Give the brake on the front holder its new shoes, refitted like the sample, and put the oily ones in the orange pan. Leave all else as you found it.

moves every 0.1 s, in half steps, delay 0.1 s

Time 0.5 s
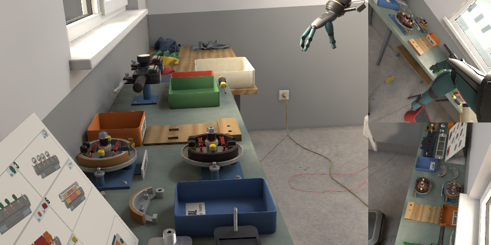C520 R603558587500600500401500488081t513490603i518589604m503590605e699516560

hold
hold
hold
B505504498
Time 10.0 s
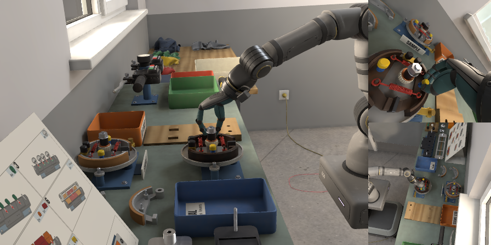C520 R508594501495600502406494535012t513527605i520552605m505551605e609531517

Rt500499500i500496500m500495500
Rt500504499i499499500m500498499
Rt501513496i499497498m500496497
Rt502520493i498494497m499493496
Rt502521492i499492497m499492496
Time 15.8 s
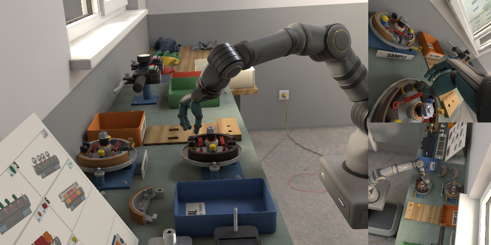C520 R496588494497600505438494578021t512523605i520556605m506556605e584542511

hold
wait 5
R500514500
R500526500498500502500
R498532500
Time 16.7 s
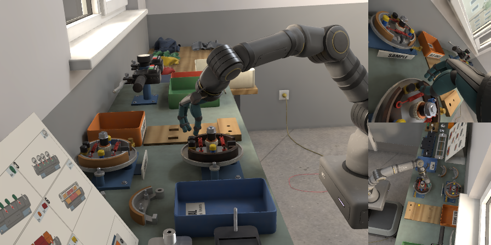C520 R495589493497600505439494579021t512523605i520556605m506556605e583543511

R500524502
R500514502
hold
hold
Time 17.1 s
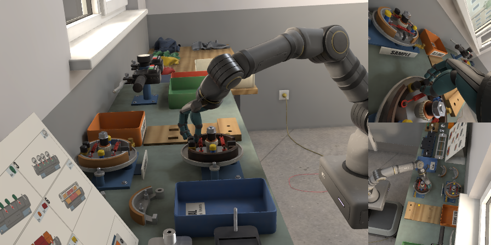C520 R495594493496600504439495579021t512523605i520556605m506556605e583543511

hold
Rt500506500i500495500m500495500
hold
R500500502500498500500i500495500m500495500
Rt500501500i500494500m500495500
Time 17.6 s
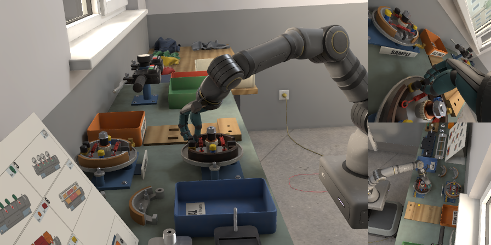C520 R495594493496600504439495579015t512526605i520553606m506553605e583543511

Ri500494500m499500500
Rt501509498i499497499m499497499
R500500500t502517495i499495498m499494497
Rt502519493i498494496m500492496
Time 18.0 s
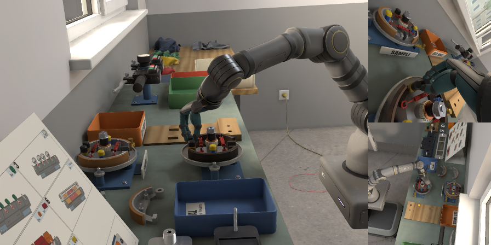C520 R495594493496600504438495578012t513527605i520550606m505551606e583543511

R500496502t501514495i499494497m500494497
R500488502
R500480502m500493497
R500474502t501516495i499493498m500492497
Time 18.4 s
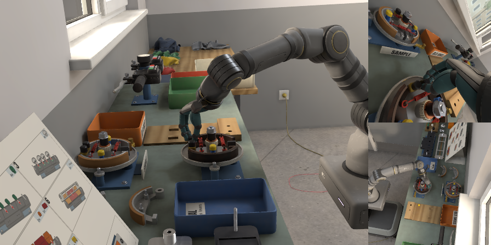C520 R495594493497600504438495578010t513528605i520550605m505551605e583543511

R502478502t501517494
Ri498492497m499492496
Rm499491496
Rt501517493
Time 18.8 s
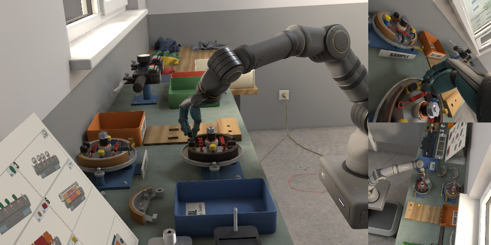C520 R495590493496600504438495578010t513529604i520550605m505551605e584543511

Rt501518493
Rm500491496
Rt502518493
hold
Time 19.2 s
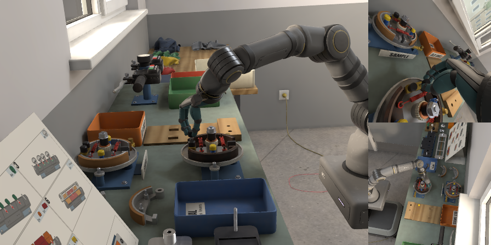C520 R495590493496600504438495578009t512529604i520550605m505551605e584543511

R502496509500498500500t501516495i499493498m499492497
R506488520500492500500t501514495i499494498m499493497
R511488545500482500500t501512496i499495498
R521498574500470500500
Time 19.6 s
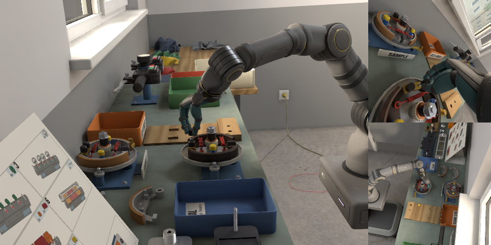C520 R496589495496600504436495577010t512528604i520550605m505552605e585542512

R528514598500460500500t501511496m500494497
R531526611500454500500t501510497i499496499
R532534616500452500500
R532538616500452500500
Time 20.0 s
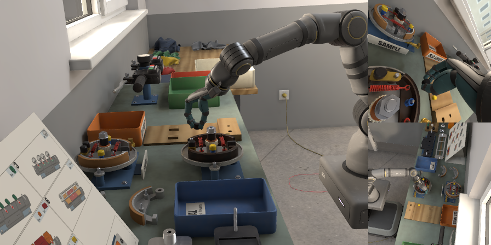C520 R500592511495600503419495559010t512528604i520550605m505551605e597535518

R532542614500452500500m500495498
R532546614500452500500t500510497
R526546604500458500500
R520546586500466502500
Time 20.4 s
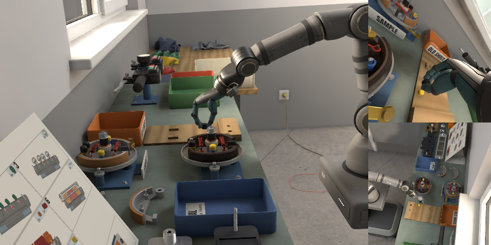C520 R506600531495600501406495533011t512528604i520550605m505552605e608531521

R514542558502476502500
R508536530
R504526509
R500514500500498498500
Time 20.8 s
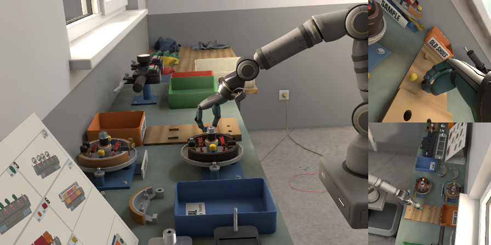C520 R508607540494600501402494521011t512528604i520550605m505552605e608531524

hold
hold
hold
Rt501507498i500497499m500496498
Rt500502500i500499500m500499500
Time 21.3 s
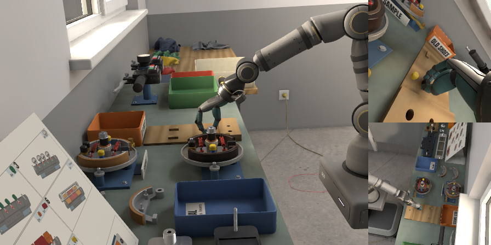C520 R508608540495600501402495520011t512528604i520550605m505552605e608532525

Rt500499500i500501500m500501500
Rt500499500i500502500m500501500
Rt500499500i500502500m500502500
Rt500498500i500503500m500502500
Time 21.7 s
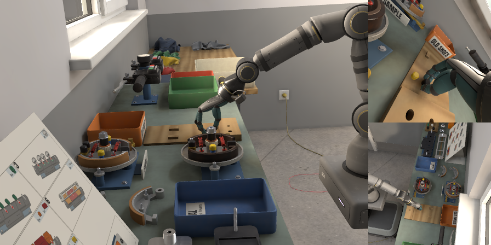C520 R508608540495600501402495520014t512526605i520551605m506553605e608532525

Rt500496500i500504500m500504500
Rm500503500
Rm500501500
Rt501499500i500501500
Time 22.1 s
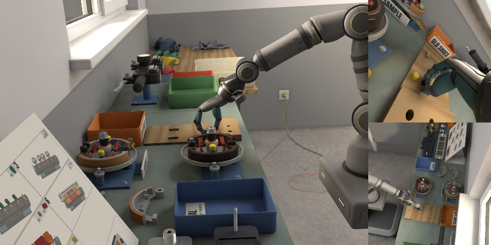C520 R508608540495600501402495520021t512522605i520555605m506557605e608532525

R500498502
R500486502
R498472498
R499454475500494500500
R499442449500486500500
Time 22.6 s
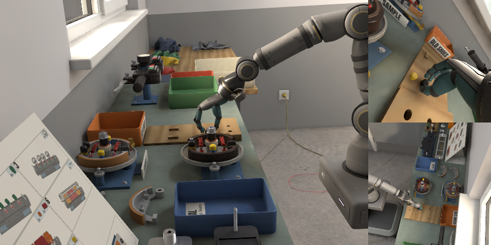C520 R508606540495600501402494520021t513522605i520556605m506556605e608531524

R499436420500480500500
R497436403498474500500
R497440391498472500500
R498444387498470500500
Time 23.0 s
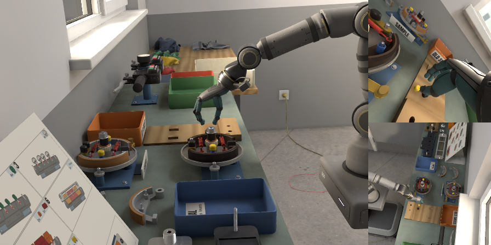C520 R508596529494600501401494510021t513522605i520556605m506556605e612530520

R499450385500470500500
R499454383500470500500
R497460381500468498500
R497468381498468498500
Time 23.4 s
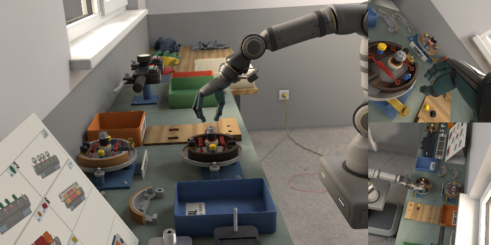C520 R508586508494600500400494492021t513522605i520556605m506556605e614530518

R497480381498468500500
R497494385498470500500
R498514407500476500500
R498530434500482500500
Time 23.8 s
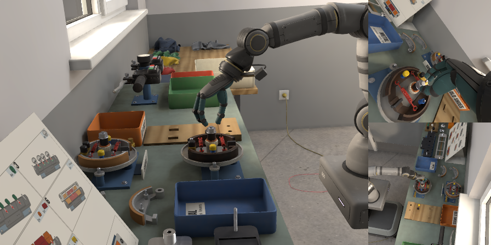C520 R508582487495600498404495473021t513522605i520556605m506556605e610531518

R499534465
R500528484
R499516496
hold
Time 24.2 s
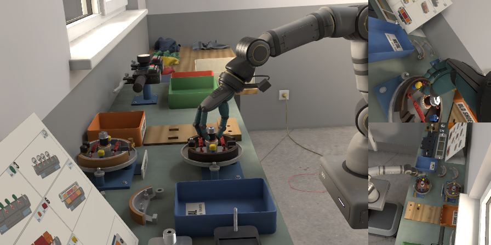C520 R508587478496600498406495466021t513522605i520556605m506556605e606532518

hold
R500500502
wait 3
R500514502
R500528502
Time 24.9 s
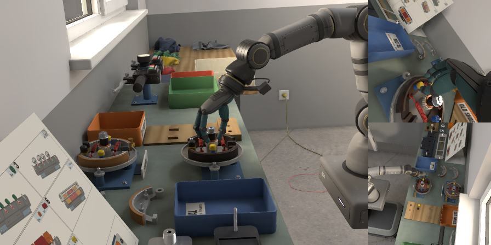C520 R508588478495600498406495466021t513522605i520556605m506556605e606532518

R500534502
R500528502
hold
hold
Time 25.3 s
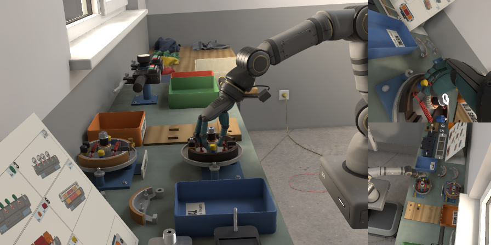C520 R508593478495600498406495466021t513522605i520556605m506556605e605532518

hold
R500500500
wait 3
Rt500504500i500497500m500497500
Rt500506500i500495500m500495500
Rt500506500m500495500
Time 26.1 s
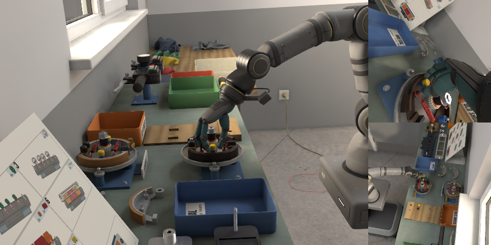C520 R508594478495600498406495466020t513523605i520555605m506556605e605532518

Rt500506500i500495500m500495500
Rt500506500i500495500m500495500
Rt500500499i500495500m500499500
Rt500506498i500498499m500497498
